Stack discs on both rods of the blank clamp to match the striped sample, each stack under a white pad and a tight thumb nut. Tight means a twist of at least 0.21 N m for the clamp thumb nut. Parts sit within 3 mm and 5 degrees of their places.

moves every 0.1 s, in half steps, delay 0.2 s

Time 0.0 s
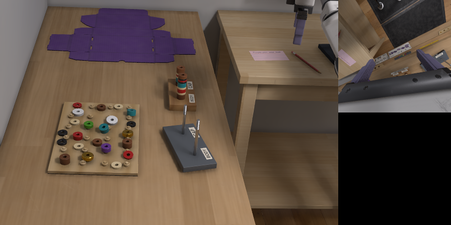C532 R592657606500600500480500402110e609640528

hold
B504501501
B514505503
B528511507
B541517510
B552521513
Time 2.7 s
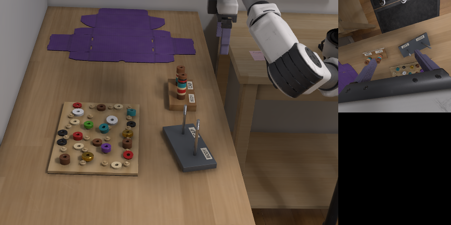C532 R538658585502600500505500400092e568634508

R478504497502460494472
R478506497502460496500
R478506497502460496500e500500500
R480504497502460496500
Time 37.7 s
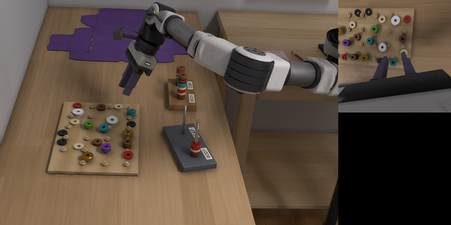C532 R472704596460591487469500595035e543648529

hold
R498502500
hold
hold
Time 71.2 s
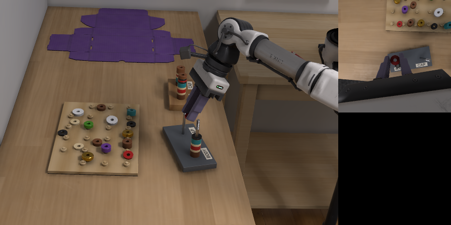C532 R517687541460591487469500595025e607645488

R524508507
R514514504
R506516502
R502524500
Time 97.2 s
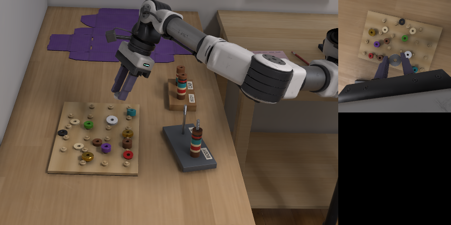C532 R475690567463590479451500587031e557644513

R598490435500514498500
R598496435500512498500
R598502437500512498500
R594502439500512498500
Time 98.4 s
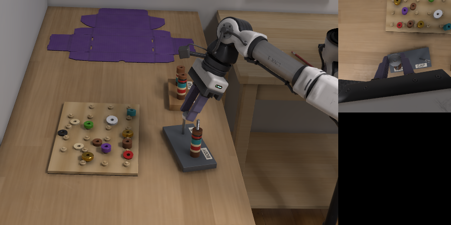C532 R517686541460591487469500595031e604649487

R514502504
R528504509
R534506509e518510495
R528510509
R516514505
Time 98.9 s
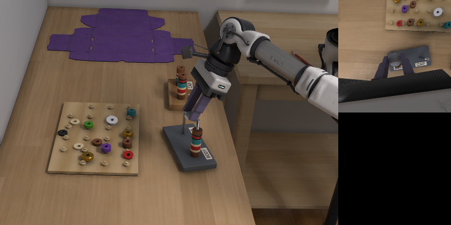C532 R520687542459590487469500595031e607650486

R506516502
R502522500
R500530500
R500530500
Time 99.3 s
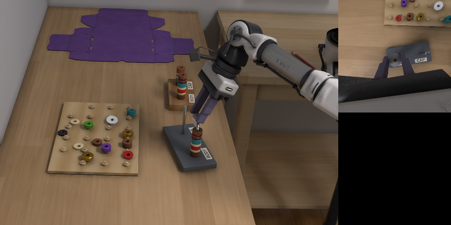C532 R523689543460591487469500595031e608651486

R500524500
R500518500
R500514500500500500515
R500508500500500500510
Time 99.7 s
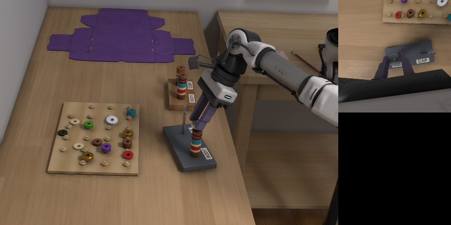C532 R523695543460591487469500595031e608654485

hold
hold
hold
hold
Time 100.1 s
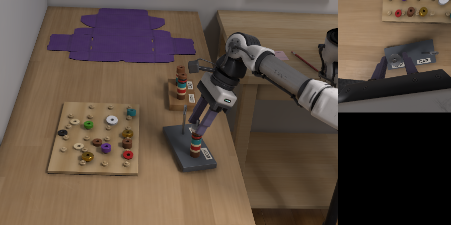C532 R523697543460591487469500595041e608655485

R500480500
R498456502
R490434506500508496500
R482428511502516492500
R471446515502526488500
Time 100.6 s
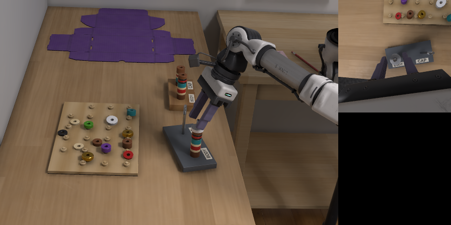C532 R522689544460591488470500595041e607651486

R465474519500532486497
R461496521500536486507
R461502523498536486500
R461502523498536486500
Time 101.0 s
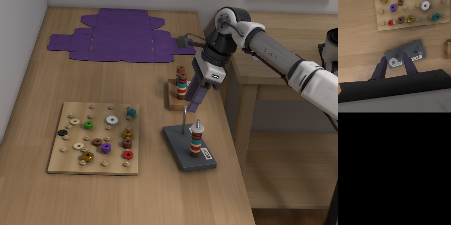C532 R516682547467594496490501600041e598649488

R461502521498536486500
R461504521496534486500
R463504519494534486500
R463506521494536486500
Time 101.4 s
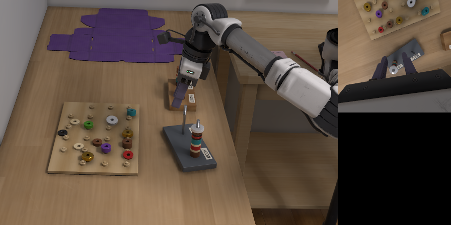C532 R508683551477597502515501599038e587649492

R463508519494536486500
R461510519492536488500
R461512519492536488500
R461516519490536488500
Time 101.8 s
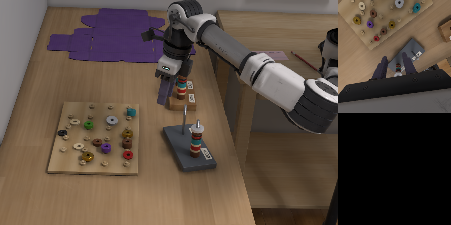C532 R501684555487599502539503592038e575649497

R461522517490536488500
R461528517488536490500
R461532517488536490500e453496540
R459540517488536492500e456486543
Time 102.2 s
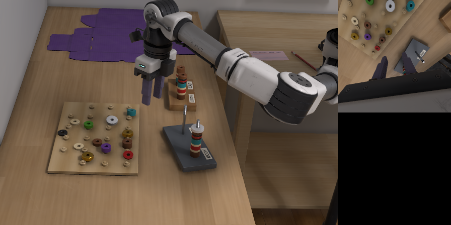C532 R493688559496600498561504579038e564649505

R459548517488536492500e459494541
R461564515488536494500
R463576515488534494500
R472572511490526496500
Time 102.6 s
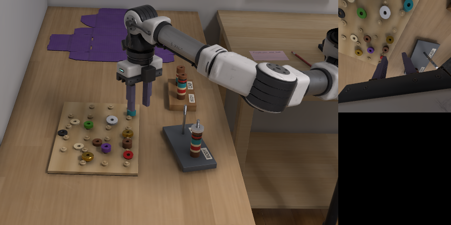C532 R486696562501600491577505563038e557648511

R482554507492516498500
R492528504496508500500
R496510502
hold
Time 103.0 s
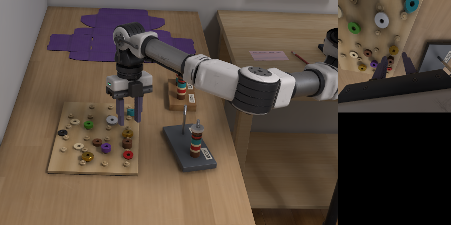C532 R481709563503599484587505550038e551653517

hold
hold
R500520500502500502500
R500542500504500502500
R500550498
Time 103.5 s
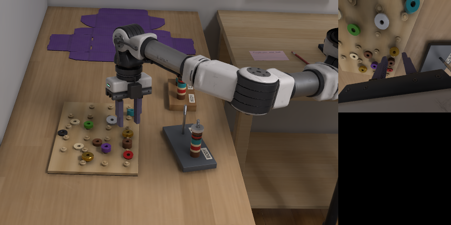C532 R480710564502599485587506549038e550654517

R498540500502500500500
R498522500
hold
hold
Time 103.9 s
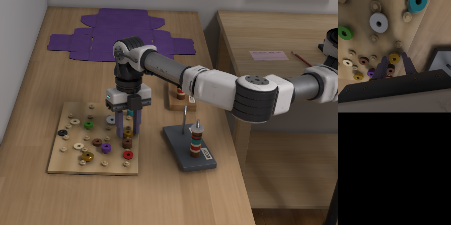C532 R480718563502599486587505549038e550658516

R500500500500500500480
hold
hold
hold
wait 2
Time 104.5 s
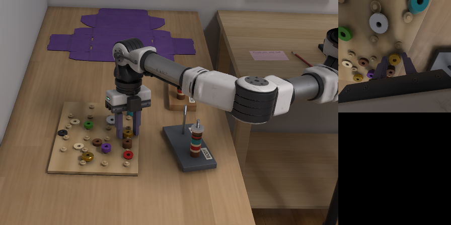C532 R480718563501599486587506549029e550658516

R502496500
R500482500
R500464500
R500454500
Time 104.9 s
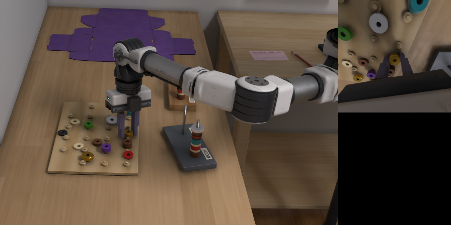C532 R480717563502599486587505549028e550658516

R500456500
R500474500
hold
hold
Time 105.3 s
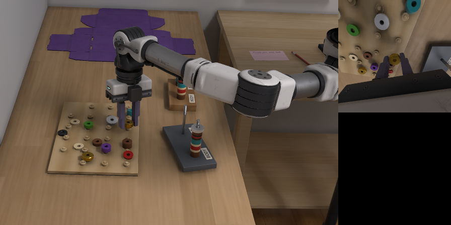C532 R480710563501599486587505549028e551655516

R506478496500492500500
R512454494502484500500
R522434491502472500500
R530434487502464500500
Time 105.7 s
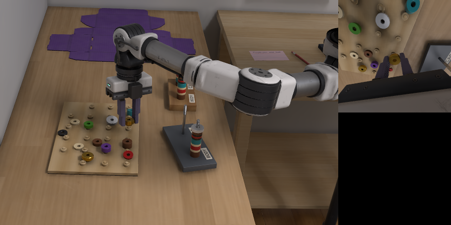C532 R481705563502599487584505553028e552652516

R532440487502460500500
R534452487504460500500
R532462487504460500500
R535470485502458500500
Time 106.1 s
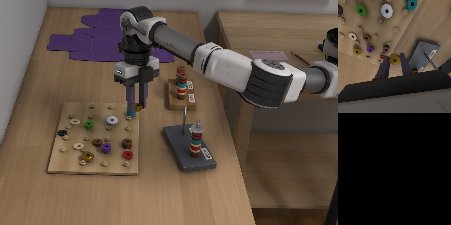C532 R488693561504599490568505573028e557646513

R534476487502458502500
R534482487502458502500
R532486487502460502500
R532490487502460500500
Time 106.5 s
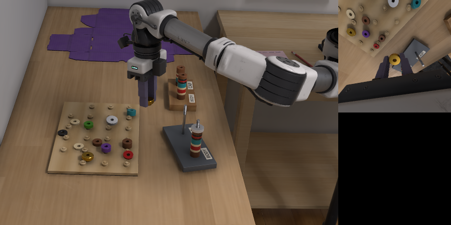C532 R494689558505600493547504588028e561643510

R532492487502460500500
R532494487502460502500
R532496487502460502500
R534498487502458502500e537498477
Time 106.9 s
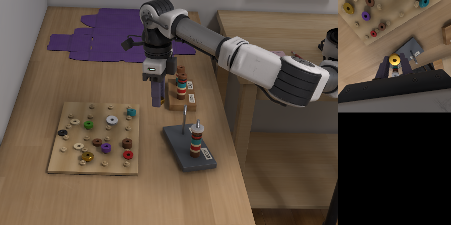C532 R501687555506600496517503598028e569640504

R532500487502458502500
R532500487502460502500
R533500485500460502500
R533500485500460502500
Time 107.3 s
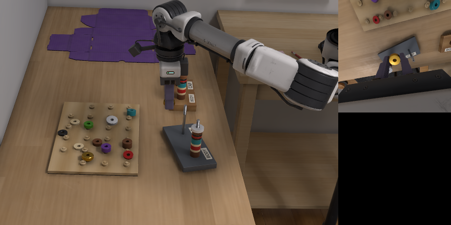C532 R507687553505600498492502600028e575639501

R532500487500460502500
R532500487502460502500
R532500487500458502500e541498481
R533500485500458502500e533516479
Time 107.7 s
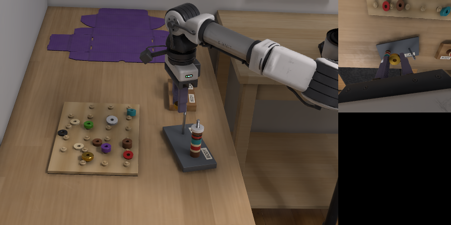C532 R513687551503600499465502594028e583637498

R533500485500460502500e533518479
R531502485500462502500e537504485
R524500489498468502500e530492493
R518500493498478502500
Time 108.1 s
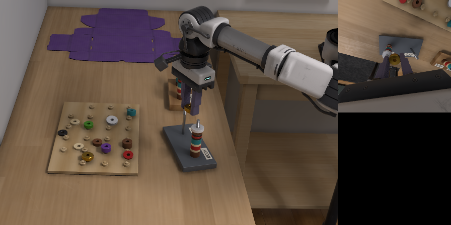C532 R521687547501600500437500578028e592638493

R510500496500488500500
R504500498
hold
hold
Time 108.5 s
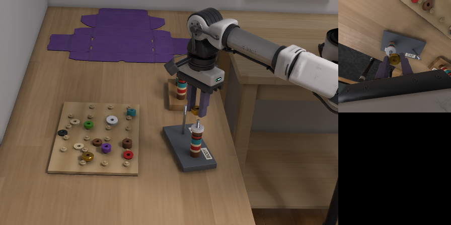C532 R523687546500600500429500571028e595637493

R500500500500456500500e498508498
R500500500500410500500e502498500
R500500500498384500500e498504498
R500498500498384500500e502492502
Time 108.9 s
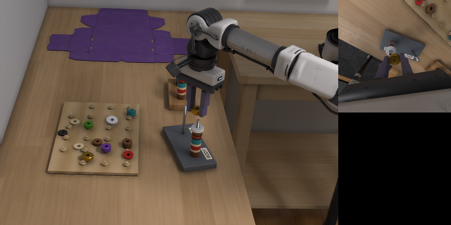C532 R523687546500600500417500556028e595637493

R500500500500384500500e500496502
R500500500500390498500e502492502
R500500500500426498500
hold
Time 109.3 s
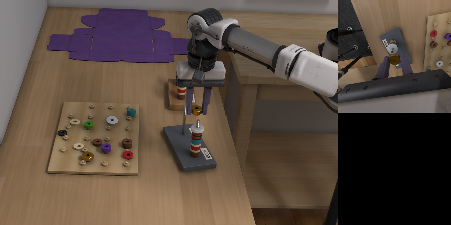C532 R523687546500600500404500471028e595636493

R500500500500494500500
hold
hold
R504502494
R506504488
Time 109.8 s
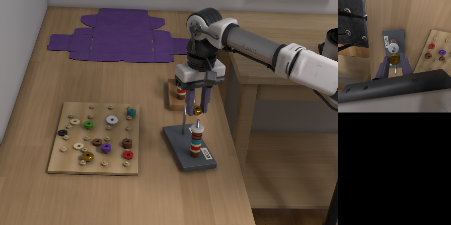C532 R523687546500600500409500458028e595636493

R508506486
R506510488
R504512492
R502516496
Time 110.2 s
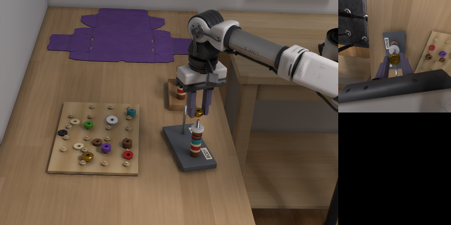C532 R524688544500600500409500458028e598637492

R500520500
R500522502
R500518502
R500514500
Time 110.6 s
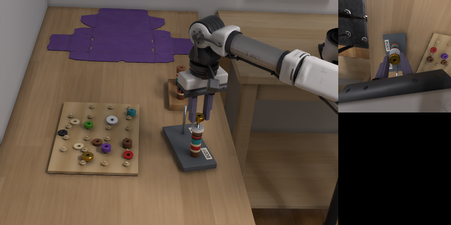C532 R525691544501600500409500458028e598638492

R500508500
hold
hold
R500502500500544500500
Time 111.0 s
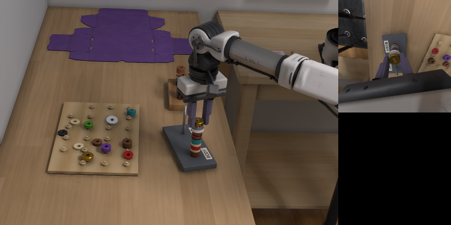C532 R525694544500600500409500458028e598639491

R500502500500590500500e490542488
R500502500502616500500
R500502500502618502500
R500502502502618502500
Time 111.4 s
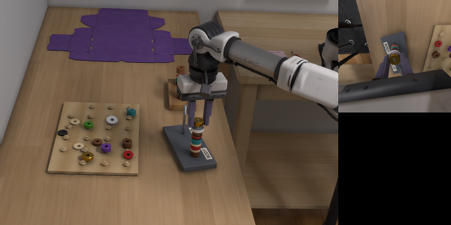C532 R524694544500600499400500495028e596645490

R500502500500618502500
R502502500500618500500e498510498
R502502500500618500500
R502502500502618500500e502498500
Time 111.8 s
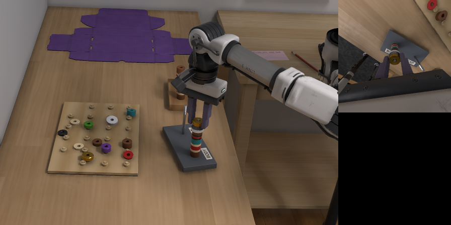C532 R524694544500600500421500561028e594650489

R502502500502618500500e502500500
R502502500502618502500
R502502500500618502500e502500500
R502500500500618500500
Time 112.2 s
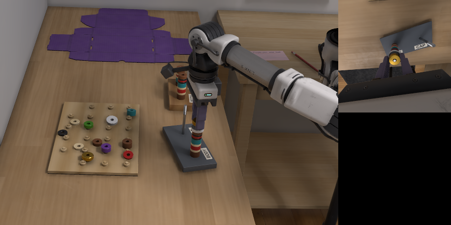C532 R524694544500600500489500599028e594650489

R502500500500618500500e502494500
R502500500500618500500e502496500
R502500500500616500500
R502500498500616500500e502498500
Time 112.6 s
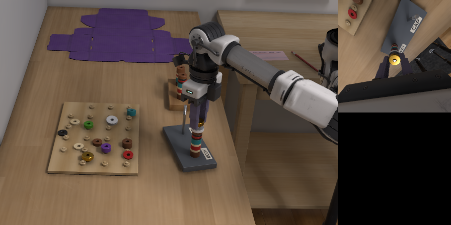C532 R524694544500600500572500570028e594651489

R502500498500618500500e502498500
R500500498500618500500e498502500
R500500500500618500500e500498500
R500500500500616502500
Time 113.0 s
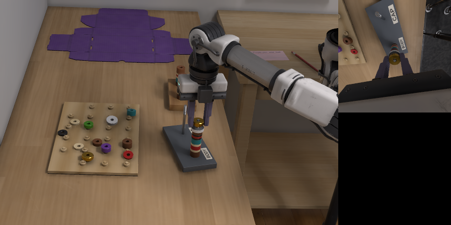C532 R524694544500600500600500507028e594651489

R500500500500616502500e504494500
R500500498502618500500e500500500
R500500500502618500500e500500500
R500500500500616502500e502498500
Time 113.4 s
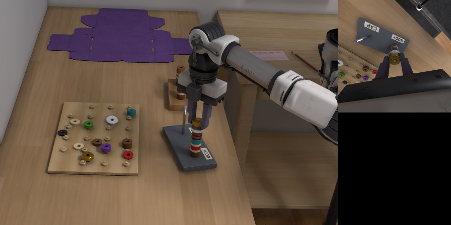C532 R525694544500600500574500433028e594652489

R500500500500616502515
R500500500500618502510e492524498
R500500500502610500500
R500500500500572500500
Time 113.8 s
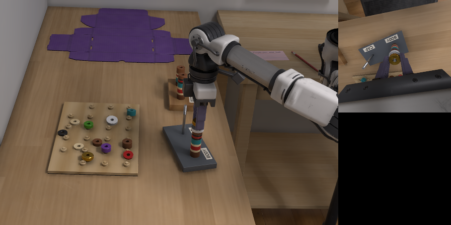C532 R525694544500600500493500400030e593653488

R500500500500530500500
R500500500
hold
hold
